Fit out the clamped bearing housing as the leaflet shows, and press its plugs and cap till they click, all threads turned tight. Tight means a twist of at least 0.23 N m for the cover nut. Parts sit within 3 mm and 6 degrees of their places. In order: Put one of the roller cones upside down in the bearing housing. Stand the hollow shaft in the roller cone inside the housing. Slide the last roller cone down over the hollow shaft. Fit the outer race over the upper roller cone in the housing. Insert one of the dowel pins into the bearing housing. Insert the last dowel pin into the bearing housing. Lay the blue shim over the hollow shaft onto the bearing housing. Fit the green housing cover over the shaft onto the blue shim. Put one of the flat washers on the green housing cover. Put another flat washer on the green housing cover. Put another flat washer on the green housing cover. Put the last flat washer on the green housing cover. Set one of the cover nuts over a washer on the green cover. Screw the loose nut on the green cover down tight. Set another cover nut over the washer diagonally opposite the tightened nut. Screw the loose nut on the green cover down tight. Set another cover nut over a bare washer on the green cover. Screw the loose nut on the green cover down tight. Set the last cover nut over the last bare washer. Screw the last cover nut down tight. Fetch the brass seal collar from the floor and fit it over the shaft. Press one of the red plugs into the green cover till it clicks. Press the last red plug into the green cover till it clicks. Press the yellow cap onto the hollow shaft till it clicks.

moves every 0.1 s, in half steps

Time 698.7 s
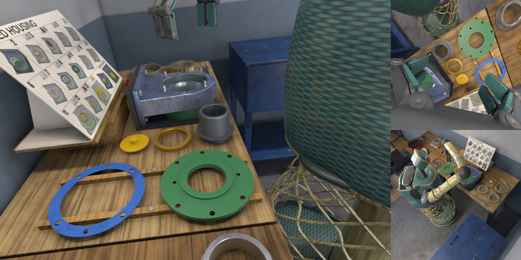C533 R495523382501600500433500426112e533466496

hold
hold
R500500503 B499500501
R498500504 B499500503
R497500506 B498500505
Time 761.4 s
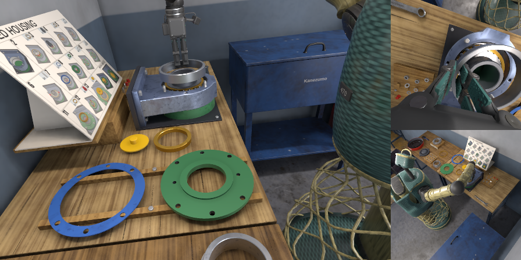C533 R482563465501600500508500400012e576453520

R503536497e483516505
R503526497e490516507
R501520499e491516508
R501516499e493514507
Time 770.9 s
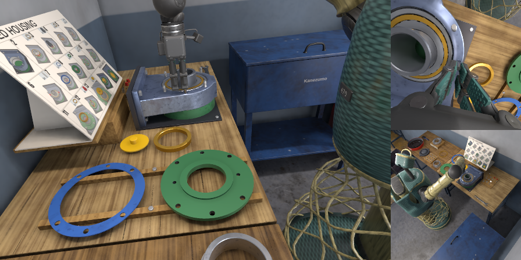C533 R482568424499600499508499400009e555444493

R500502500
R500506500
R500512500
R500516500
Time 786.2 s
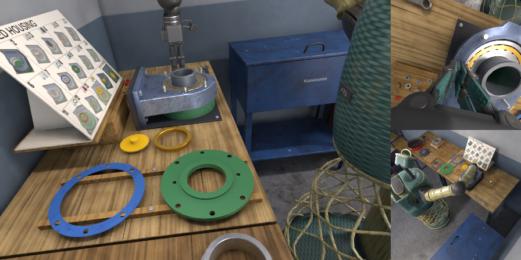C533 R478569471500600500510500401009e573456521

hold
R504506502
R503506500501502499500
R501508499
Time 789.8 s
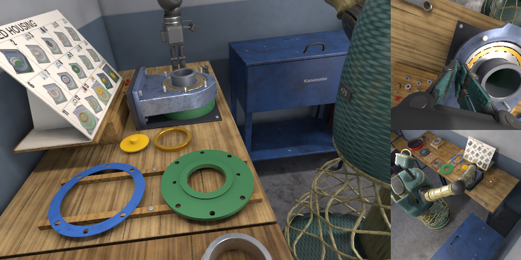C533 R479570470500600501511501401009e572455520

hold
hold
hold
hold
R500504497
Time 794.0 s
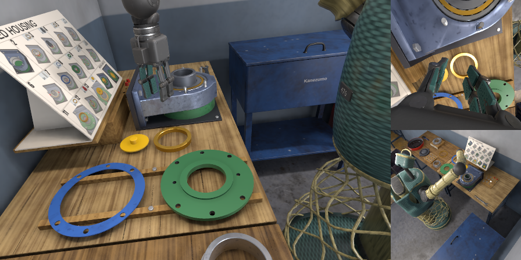C533 R468565400500600500589500454046e538455486

R482536370499462501500e427532415
R480538372497462500500e429536413
R478540376497462500500e432540411
R480546375499460501500e435548408
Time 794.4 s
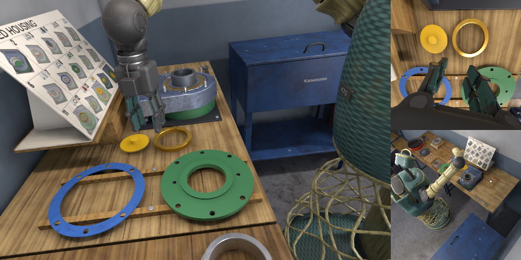C533 R464574373500600500598500482046e523462467

R481550376499460501500e439554407
R481550382500464500500e446554408
R482550392499468501500e451554412
R485542416499480501500e466542431
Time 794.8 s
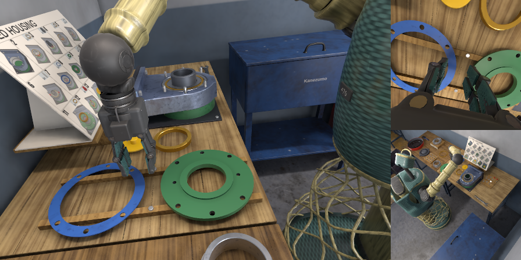C533 R460584348501600500600499507046e511474446

R491530446e482526454
R497514476
hold
hold
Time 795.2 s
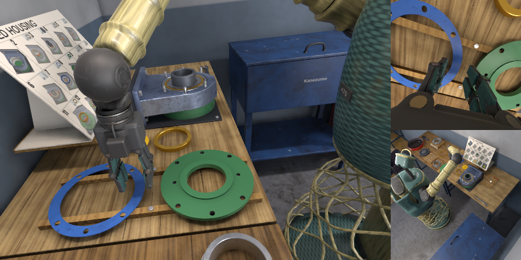C533 R460587343500600500600500508046e508477440

R499500501
hold
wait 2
R499500501
hold
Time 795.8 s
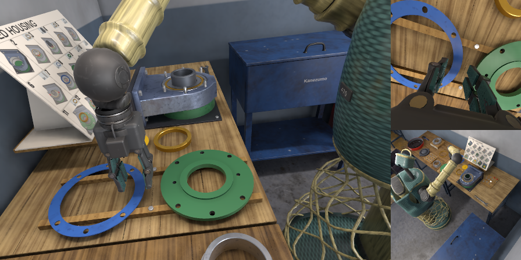C533 R459587343500600500600500508046e508477440

hold
hold
R500516503
R498532507
R498540507
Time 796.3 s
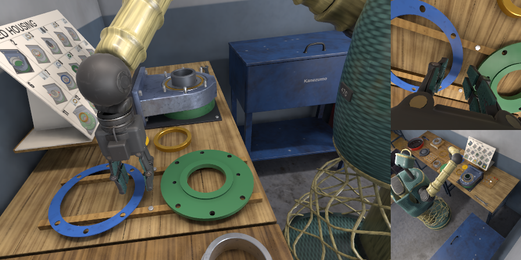C533 R459589344500600500600500508046e508479440

R498536504
R500522500
R501506499500500500460
R501500499500500500460
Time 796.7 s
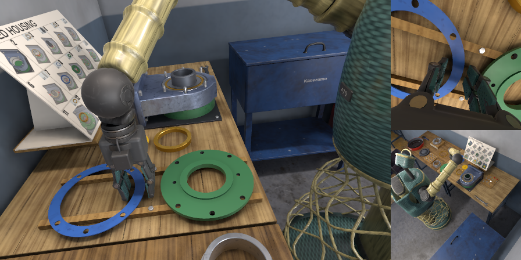C533 R459596344500600500600500508045e507481439

R500500500500500500460
R500500500500500500470
hold
hold
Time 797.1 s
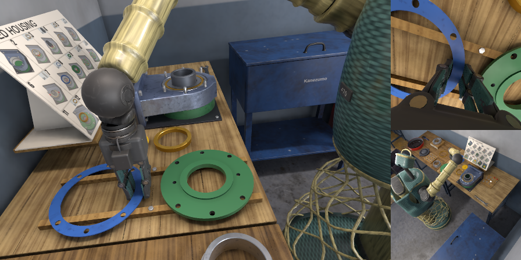C533 R459596344500600500600500508025e507481439

R507482502e504492507
R518462505e512478516
R536440521e525454534
R549426542e537440553
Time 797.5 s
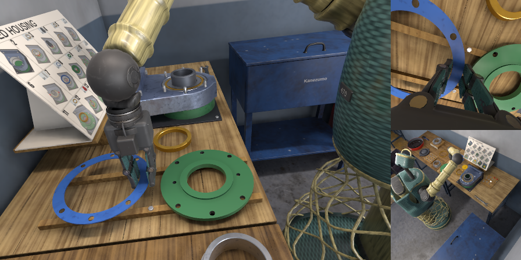C533 R464587348500600500600500508025e509476443

R555426560e545438570
R553432573501500501500e550444579
R547438581e551452586
R544444587
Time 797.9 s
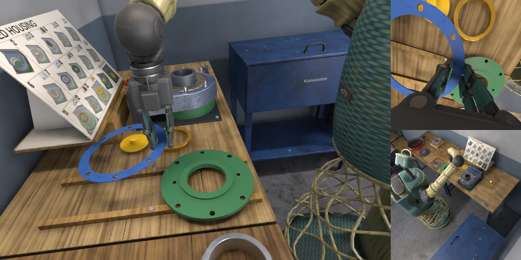C533 R475573364500600499600500508025e519464460

R541448592
R541454595e560470595
R538460598e561480596
R537468602501502499500e562486595
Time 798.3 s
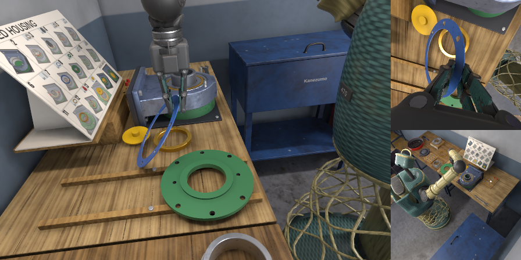C533 R484563384498600499600502509016e533457480

R538472604e564492593
R538474604e565500592
R538480606e568508592
R539486611503502494500e570512588
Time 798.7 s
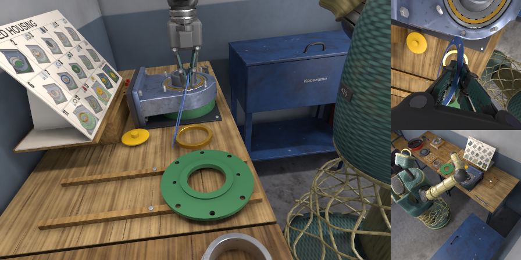C533 R491557406496600498599504509006e548456502

R539492614e571518587
R540500612e573526585
R538502612e574530581
R538506609e576534577
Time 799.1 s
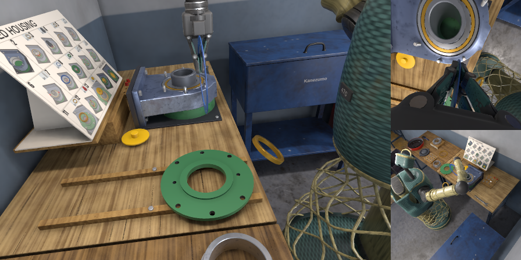C533 R500556428498600495600502509002e565462522

R535516606e575540573
R533536610513502502500e567538558
R540550599e540522531
R539556570e508502503
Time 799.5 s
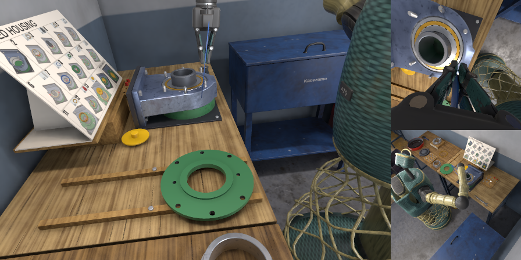C533 R504557447490599488599510507008e585476542

R530544535e480482481
hold
R511524500
hold
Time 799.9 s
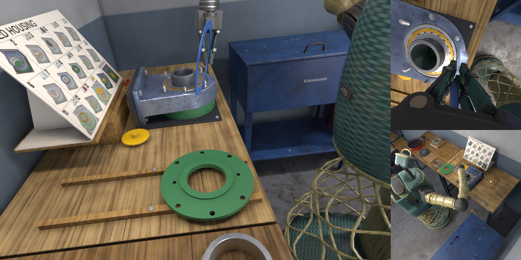C533 R506559450491599491599509505009e589478544

hold
hold
hold
hold
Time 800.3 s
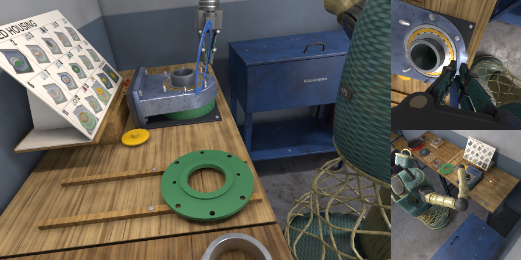C533 R506559449491599491599509505009e589478543

hold
hold
hold
hold
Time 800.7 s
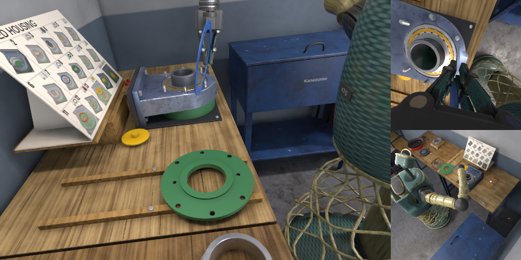C533 R506559449491599491599509505009e588478543

hold
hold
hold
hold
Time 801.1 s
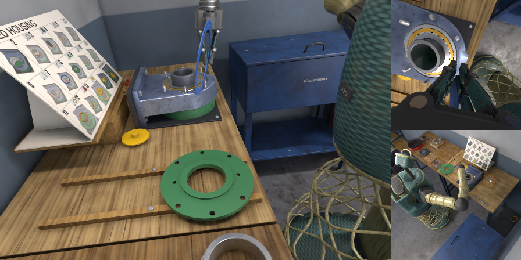C533 R506559449492599491599509505009e588478543

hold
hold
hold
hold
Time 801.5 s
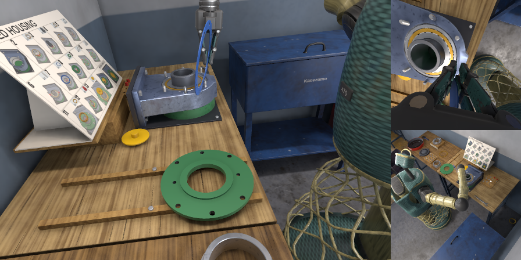C533 R506559449492599491599509505009e588478543

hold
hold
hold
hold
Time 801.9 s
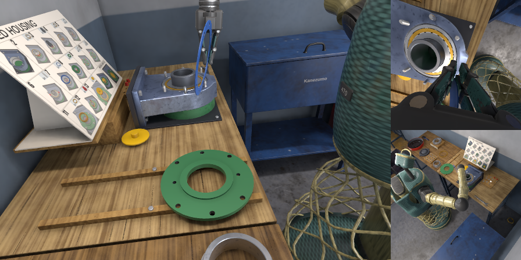C533 R506559449492599491599509505009e588478543

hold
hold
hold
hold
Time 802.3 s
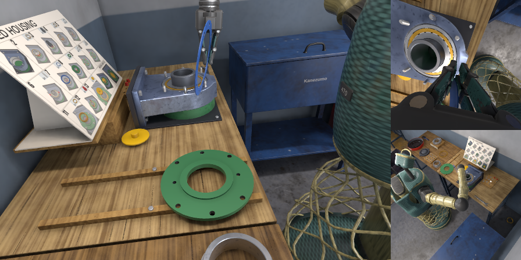C533 R506559449492599491599509505009e588478543

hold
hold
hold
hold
R503520500
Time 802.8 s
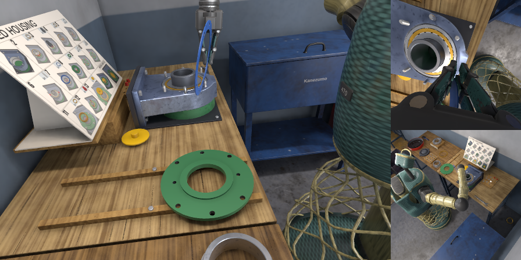C533 R506559449492599491599509505009e588478543

R496516498
R489510500
R487506498
R490502498
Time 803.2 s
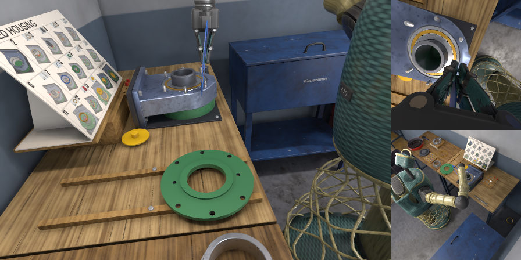C533 R503557449494600493600507505005e585475541

R493498498
R497488500
R500480503
R501472501
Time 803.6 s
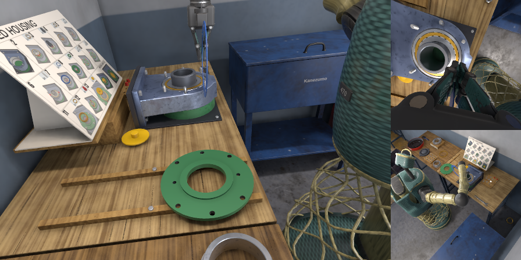C533 R501554449496600498600504506002e583471537

R502466496e498490491
R502466496e499496496
R500474500
R496484498
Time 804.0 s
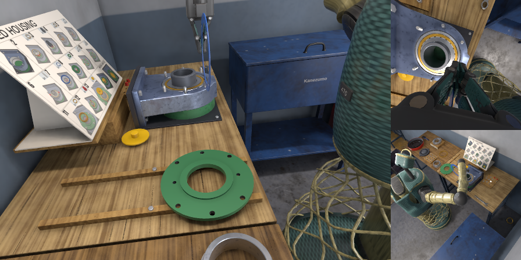C533 R501548449498600500600502508002e583469536

R497494497
hold
hold
hold
hold
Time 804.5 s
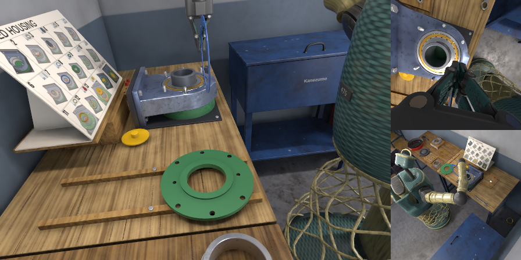C533 R501547449498600500600502508001e583468536

hold
R501500499
hold
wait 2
R500478500499500499500
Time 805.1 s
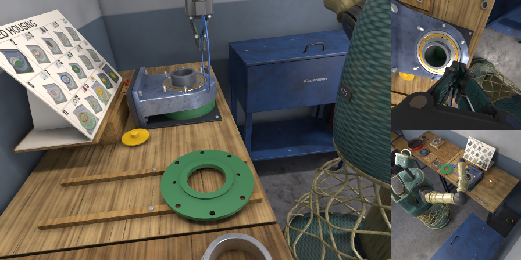C533 R501547449498600500600502508001e583468536

R500456500
R501440504499500496500
R499436514499500496500e516494499
R494444538e523508514
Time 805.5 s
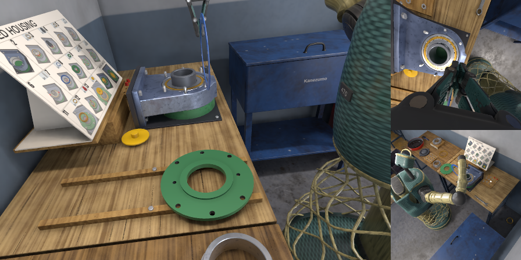C533 R501534451500600499600500508002e586466535

R493460563499500499500e531522525
R491478587e537534534
R489494600499502499500e539544537
R488500606e537548537
